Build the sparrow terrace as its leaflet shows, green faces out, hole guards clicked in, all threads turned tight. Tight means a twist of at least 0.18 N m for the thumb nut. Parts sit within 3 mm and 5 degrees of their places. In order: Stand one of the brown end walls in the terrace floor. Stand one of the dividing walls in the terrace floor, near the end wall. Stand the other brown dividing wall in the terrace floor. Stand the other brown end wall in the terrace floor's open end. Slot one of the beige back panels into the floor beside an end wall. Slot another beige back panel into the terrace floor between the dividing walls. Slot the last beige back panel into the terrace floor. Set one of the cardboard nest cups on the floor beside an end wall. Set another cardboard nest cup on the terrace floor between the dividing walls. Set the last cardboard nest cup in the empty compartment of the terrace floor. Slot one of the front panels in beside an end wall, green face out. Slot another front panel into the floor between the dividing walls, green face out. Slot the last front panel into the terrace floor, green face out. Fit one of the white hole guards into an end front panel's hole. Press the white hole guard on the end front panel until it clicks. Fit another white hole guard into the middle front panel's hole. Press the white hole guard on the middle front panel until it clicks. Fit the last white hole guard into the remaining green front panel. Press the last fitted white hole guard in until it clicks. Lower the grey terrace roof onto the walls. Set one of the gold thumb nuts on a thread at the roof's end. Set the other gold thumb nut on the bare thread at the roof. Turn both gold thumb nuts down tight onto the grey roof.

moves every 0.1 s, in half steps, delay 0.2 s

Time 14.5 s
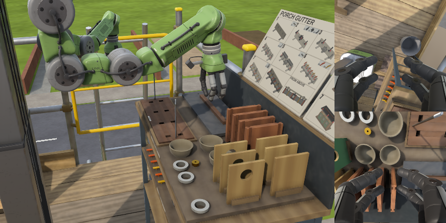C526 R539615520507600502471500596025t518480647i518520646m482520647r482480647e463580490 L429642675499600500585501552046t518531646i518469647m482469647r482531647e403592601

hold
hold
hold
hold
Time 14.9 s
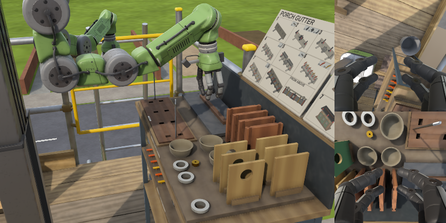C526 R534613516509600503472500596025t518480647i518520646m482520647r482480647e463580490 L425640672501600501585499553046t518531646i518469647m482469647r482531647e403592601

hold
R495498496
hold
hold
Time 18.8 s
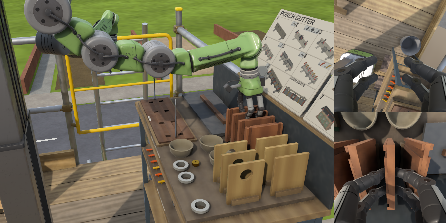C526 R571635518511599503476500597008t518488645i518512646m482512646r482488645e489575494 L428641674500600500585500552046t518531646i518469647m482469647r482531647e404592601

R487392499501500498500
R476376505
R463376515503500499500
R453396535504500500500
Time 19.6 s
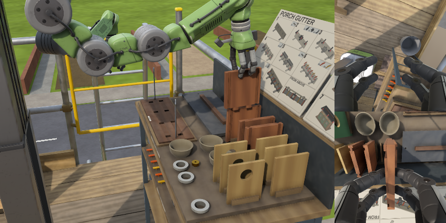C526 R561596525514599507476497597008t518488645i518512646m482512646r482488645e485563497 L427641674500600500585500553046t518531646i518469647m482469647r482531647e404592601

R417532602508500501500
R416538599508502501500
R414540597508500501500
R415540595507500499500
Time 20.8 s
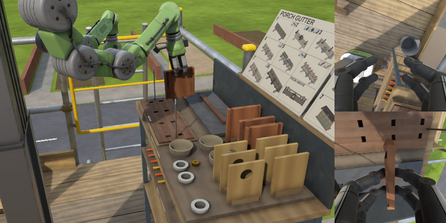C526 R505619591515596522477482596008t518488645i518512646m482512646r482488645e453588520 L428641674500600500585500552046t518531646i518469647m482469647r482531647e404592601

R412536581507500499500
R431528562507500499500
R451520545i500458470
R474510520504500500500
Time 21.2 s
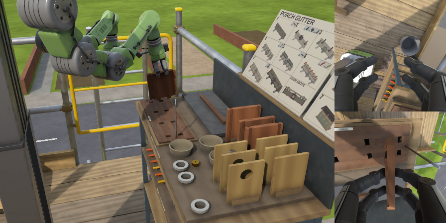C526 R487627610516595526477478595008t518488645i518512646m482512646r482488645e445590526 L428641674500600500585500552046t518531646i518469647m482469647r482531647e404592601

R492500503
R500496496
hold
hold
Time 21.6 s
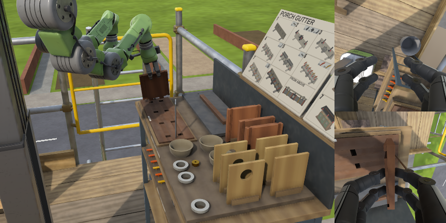C526 R482629614516595528477476594008t518488645i518512646m482512646r482488645e443590527 L428641674500600500585500552046t518531646i518469647m482469647r482531647e404592601

hold
R499506497502498501500
R499514497503498503500
R500514496
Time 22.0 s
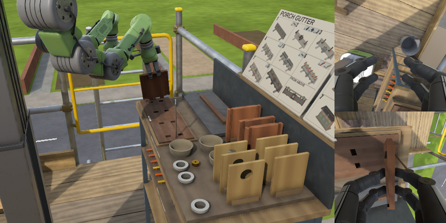C526 R482629614516595528477476594008t518488645i518512646m482512646r482488645e443590527 L428641674500600500585500552046t518531646i518469647m482469647r482531647e404592601

R500506496
R495502496
R493500497499498502500
R501500498498498506500
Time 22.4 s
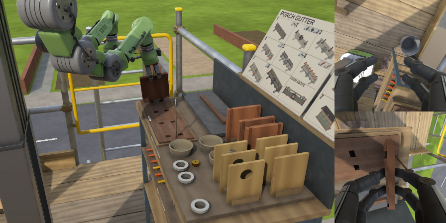C526 R482632614514595529477474594008t518488645i518512646m482512646r482488645e444591526 L428641674500600500585500552046t518531646i518469647m482469647r482531647e404592601

R509500499497498512500
R514500502498496514500
R514500502499496513500
R510500496499498508500
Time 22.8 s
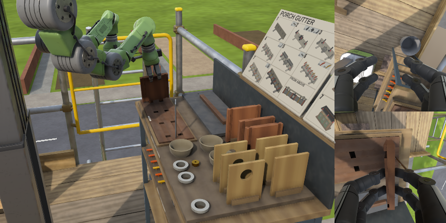C526 R483632614510595528477475594008t518488645i518512646m482512645r482488645e445590528 L427641674500600500585500552046t518531646i518469647m482469647r482531647e404592601

R504498491499500502500
R500496496494500498500
R495494507488500497500
R493494521480500496500
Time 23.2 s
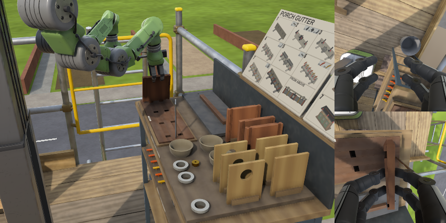C526 R485633614504596527477475594008t518488645i518512646m482512645r482488645e449587529 L428641674500600500585500552046t518531646i518469647m482469647r482531647e404592601

R491496531474500494500
R493498534474500494500
R491500527481500494500
R492500514489500495500
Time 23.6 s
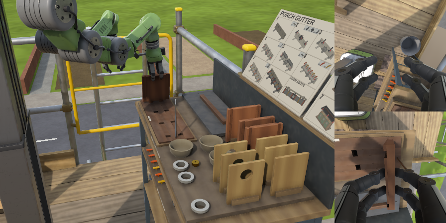C526 R484633618507599514476488596008t518488645i518512646m482512645r482488645e449577538 L427641674500600500585500552046t518531646i518469647m482469647r482531647e404592601

R494502504494500498500
R497504497
R498506495
hold
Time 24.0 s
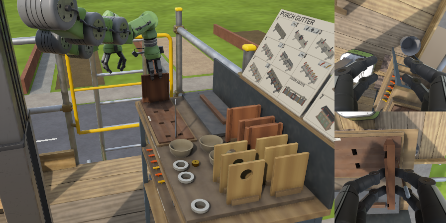C526 R483634623510599503476499597008t518488645i518512646m482512645r482488645e449564548 L428641674500600500585500552046t518531646i518469647m482469647r482531647e404592601

hold
Rt500522488i500466479m500468481r500531482
Rt500508497i500487495m500488496r500512496
R498498495t500499500i500500501m500500501r500500501
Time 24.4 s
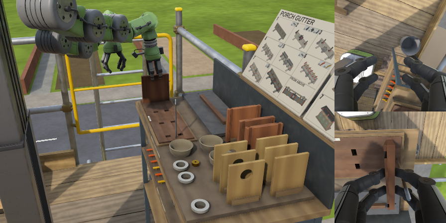C526 R483635623510599504476499597008t518488645i518512646m482512645r482488645e450563548 L428641674500600500585500552046t518531646i518469647m482469647r482531647e404592601

R498492495t500499500i500501500m500501500r500499500
R498468495t500499499i500501499m500501499r500499499
R499440493t500499499i500502499m500501499r500499499
R502422490t500496500i500505500m500504500r500496500
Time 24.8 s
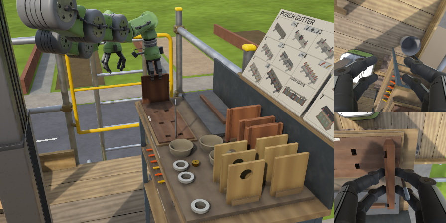C526 R483634623510599503476499597013t518485646i518514647m482514647r482486647e449563548 L428641674500600500585500552046t518531646i518469647m482469647r482531647e404592601

R510426480t500495501i500506500m500505500r500495500
R537446459498500504500
R562470435496500505500m500503501r500497501
R580488416496502505500
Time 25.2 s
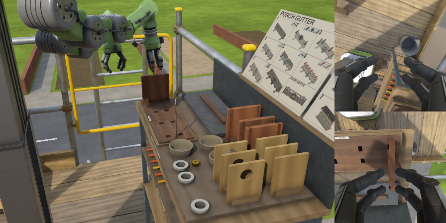C526 R484620621510599504476498597020t518482646i518518647m482517646r482483646e450563546 L428641674500600500585500552046t518531646i518469647m482469647r482531647e404592601

R590498408496502505500t500499500
R592502404
R588502402497500501500
R584504401
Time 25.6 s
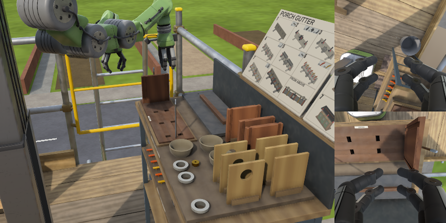C526 R501617606507600502477500597024t518480646i518520646m482520647r482480647e458566538 L428641674500600500585500552046t518531646i518469647m482469647r482531647e404592601

R583502400
R583502398
R583502398499500497500
R582502397
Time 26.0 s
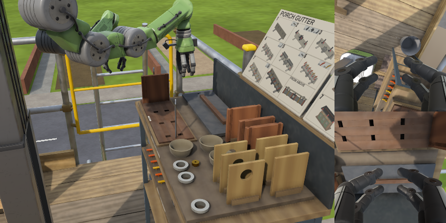C526 R519618586506600501477500597025t518480646i518520646m482520647r482480647e466571527 L428641674500600500585500552046t518531646i518469647m482469647r482531647e404592601

R580502397500500496500
R579502394500502494500
R577500393500500494500
R575502392500500494500
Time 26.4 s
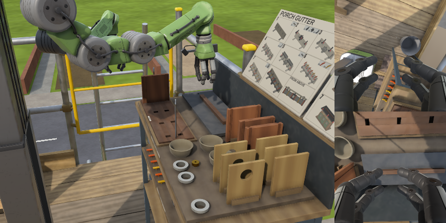C526 R538619564507600502477500597025t518480646i518520646m482520647r482480647e474573516 L428641674500600500585500552046t518531646i518469647m482469647r482531647e404592601

R572506395501500492500
R565512401502500490500
R556520413503498493500
R538534440502498494500
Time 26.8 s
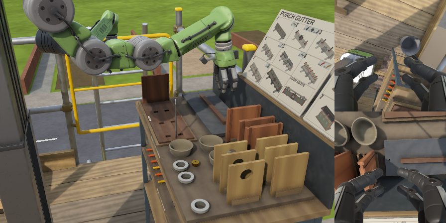C526 R556620539513599503477500597025t518480646i518520646m482520647r482480647e481575502 L428641674500600500585500552046t518531646i518469647m482469647r482531647e404592601

R517542470
R502530490
R499510497
Re496478500
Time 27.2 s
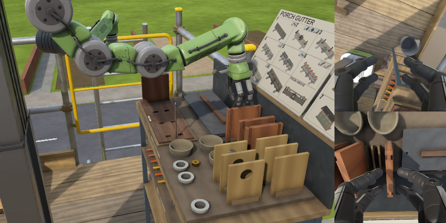C526 R564626529516599504476499597025t518480646i518520646m482520647r482480647e483578498 L428641674500600500585500552046t518531646i518469647m482469647r482531647e404592601

R496498498501500498500
hold
hold
R499514497
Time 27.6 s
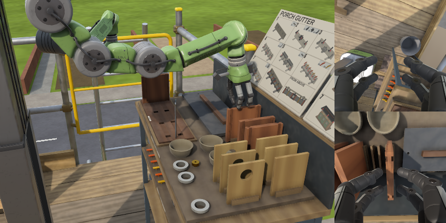C526 R564628529516599504476500597025t518480646i518520646m482520647r482480647e482577498 L427641674500600500585500552046t518531646i518469647m482469647r482531647e404592601

R499530497t500502500i500498500m500496499r500504499
R499534497t500508500i500492500m500494499r500506499
R499526497t500504501i500491501m500494500r500506500
R497516497t500504500i500496500m500495500r500504500
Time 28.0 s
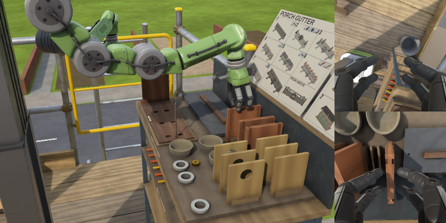C526 R564631529516599504476500597024t518480646i518520646m482520647r482480647e482579498 L428641674500600500585500552046t518531646i518469647m482469647r482531647e404592601

R497506497t500504500i500496500m500495500r500504500
Rt500508497i500488495m500490496r500510496
Rt500522489i500468482m500470483r500530483
Rt500532479i500455466m500457467r500544468
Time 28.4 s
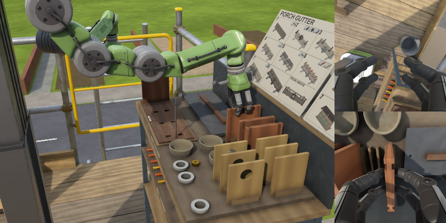C526 R564635529517599504476500597012t518486647i518514647m482514647r482486647e482580498 L428641674500600500585500552046t518531646i518469647m482469647r482531647e404592601

Rt500530482i500458470m500460472r500541472
Rt500528483i500459472m500461474r500539474
Rt500528483i500459471m500461473
hold
R497492497
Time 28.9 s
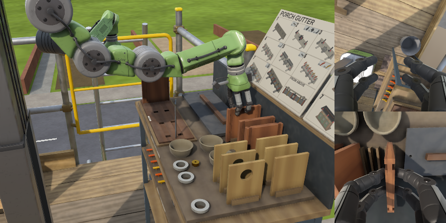C526 R564635529516599504476500597008t518488646i518512646m482512645r482488645e482580498 L428641674500600500585500552046t518531646i518469647m482469647r482531647e404592601

R499468497i500458471m500460473r500540473
R499442497
R493426501501500498500
R482430508503502497500
R459452526507502499500
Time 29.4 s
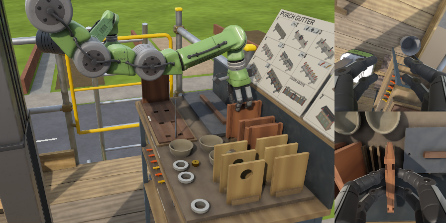C526 R564629529517598504476500597008t518488646i518512646m482512645r482488645e482578498 L428641674500600500585500552046t518531646i518469647m482469647r482531647e404592601

R435476547509502499500
R415496564509502499500
R403504572509500499500
R398510573509500499500
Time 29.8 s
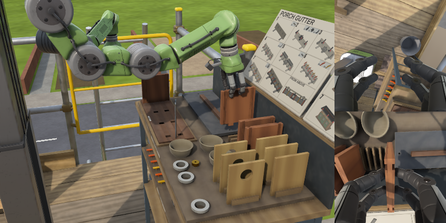C526 R556619535518598508477496597008t518488646i518512646m482512645r482488645e477579499 L428641674500600500585500552046t518531646i518469647m482469647r482531647e404592601

R398512573509500499500
R399514571511500500500
R398514568511500500500
R398512568509500499500
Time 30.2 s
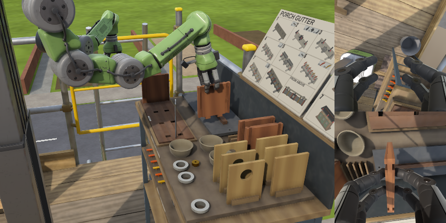C526 R533621553520597515477489597008t518488646i518512646m482512645r482488645e459590502 L427641674500600500585500552046t518531646i518469647m482469647r482531647e404592601

R396512567509500499500
R394514567511500500500
R394516567511500500500
R398518564509498499500
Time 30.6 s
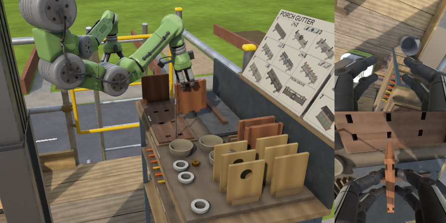C526 R514624566521596521478484596008t518488646i518512646m482512645r482488645e450595503 L428641674500600500585500552046t518531646i518469647m482469647r482531647e404592601

R405518558509498499500
R423516544
R447512530504500500500
R470506514
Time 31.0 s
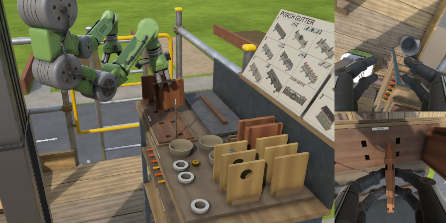C526 R492628581522594527477478595008t518488646i518512646m482512645r482488645e440600504 L427641674500600500585500552046t518531646i518469647m482469647r482531647e404592601

R490502502
R499498497502500501500
hold
R499498497502498501500
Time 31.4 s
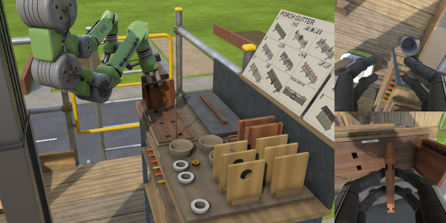C526 R484630585522593528477477594008t518488646i518512646m482512645r482488645e437601504 L428641674500600500585500552046t518531646i518469647m482469647r482531647e404592601

R499506497
R499512497499498502500
R499510497
R499506497
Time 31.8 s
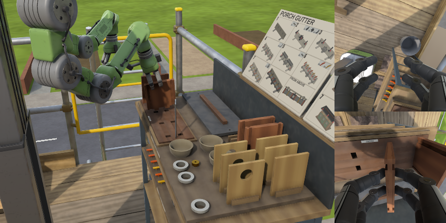C526 R485630585521593529477476594008t518488646i518512646m482512645r482488645e437601504 L428641674500600500585500552046t518531646i518469647m482469647r482531647e404592601

R497502497
R495500496501498503500
R501498498500498506500
R509498499498498510500
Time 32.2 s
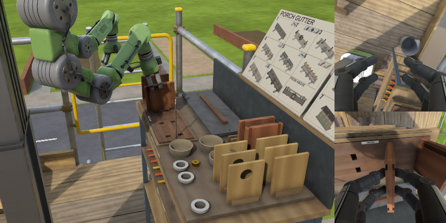C526 R485632585520594529476476594008t518488646i518512646m482512645r482488645e438602504 L428641674500600500585500552046t518531646i518469647m482469647r482531647e404592601

R514500502497496512500
R515500500497496512500
R510500496499498508500
R506498492499500502500
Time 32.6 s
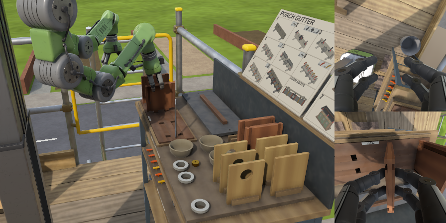C526 R486633585514595528476476594008t518488646i518512646m482512645r482488645e440600506 L428641674500600500585500552046t518531646i518469647m482469647r482531647e404592601

R499496497494500498500
R495494507488500497500
R493496521481500494500
R491498531474500494500
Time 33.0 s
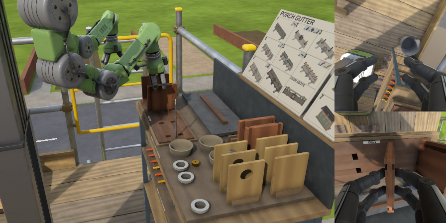C526 R488633585510596526476477594008t518488646i518512646m482512645r482488645e442599507 L428641674500600500585500552046t518531646i518469647m482469647r482531647e404592601

R491500533474500494500
R491500527481500494500
R494504515489500495500m500461474r500539474
R495504507494500498500
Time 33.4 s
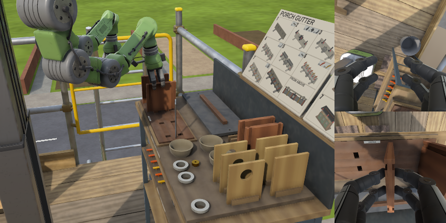C526 R486633592515599508475496597008t518488646i518512646m482512645r482488645e444590520 L428641674500600500585500552046t518531646i518469647m482469647r482531647e404592601

R496506500
R497506497
R499504497
hold
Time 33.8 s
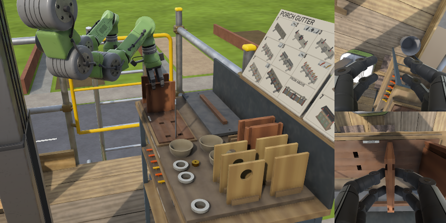C526 R486635593516599504476500597008t518488646i518512646m482512645r482488645e444590522 L428641674500600500585500552046t518531646i518469647m482469647r482531647e404592601

hold
hold
Rt500523488i500466480m500469482r500531482
R499498497t500508496i500487495m500488495r500512495
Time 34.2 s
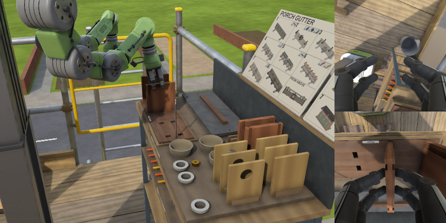C526 R486635594516599504475500597008t518488646i518512646m482512645r482488645e444590522 L428641674500600500585500552046t518531646i518469647m482469647r482531647e404592601

Rt500499500i500500501m500500501r500500501
R500492496t500499500i500501500m500501500r500499500
R500468494502500501500t500499500i500502500m500502500r500499500
R506444490t500499499i500502499r500499499
R528444468501500503500t500496499i500505499m500504499r500496499
R554462442t500495500i500505500m500505500r500495500
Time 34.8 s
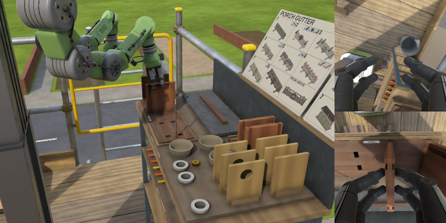C526 R486632593516599504475500597013t518485646i518515647m482515646r482485646e444589522 L428641674500600500585500552046t518531646i518469647m482469647r482531647e404592601

R573478422500500504500t500496501
R584488412m500503501r500497501
R589494405499502502500t500499501
R587494404497502501500
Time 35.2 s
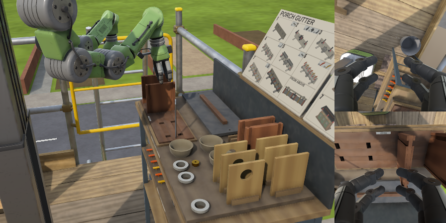C526 R496623583514599505475498597022t518481646i518519646m482518646r482481646e449587518 L427641674500600500585500552046t518531646i518469647m482469647r482531647e404592601

R586496403i500501500
R584496403
R583496400
R583494400498502499500
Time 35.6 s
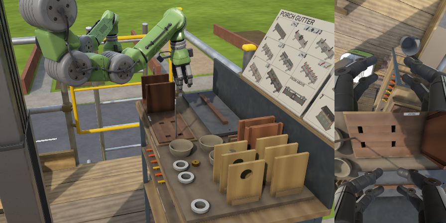C526 R516622563512599505476498597024t518480647i518520646m482520646r482480646e456586509 L428641674500600500585500552046t518531646i518469647m482469647r482531647e404592601

R583494400e540482467
R583494400e540482467
R581494399499500497500e542484466
R577496398e542488466
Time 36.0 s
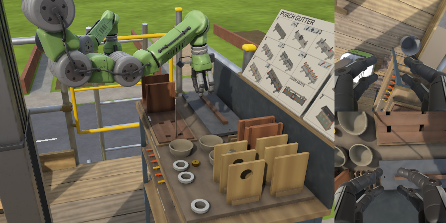C526 R534622543512599504477499597025t518480647i518520646m482520646r482480646e464585501 L428641674500600500585500552046t518531646i518469647m482469647r482531647e404592601

R578492396500500496500e545484465
R576492395500500496500e546482463
R574494394500500496500e545478460
R573498396500500494500e543476459
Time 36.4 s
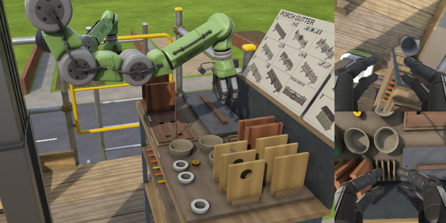C526 R551621521513599504477499597025t518480647i518521646m482520646r482480646e474581493 L428641674500600500585500552046t518531646i518469647m482469647r482531647e404592601

R566504404e540478460
R556514417500500496500
R536530445
R516540472
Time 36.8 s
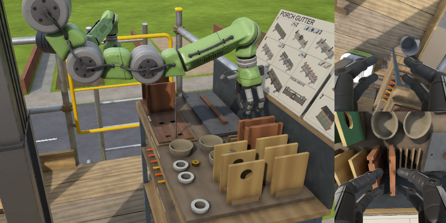C526 R567621500516599504476499597025t518480647i518521646m482520646r482480646e483576484 L428641674500600500585500553046t518531646i518469647m482469647r482531647e404592601

R503530493
R498508499
hold
hold
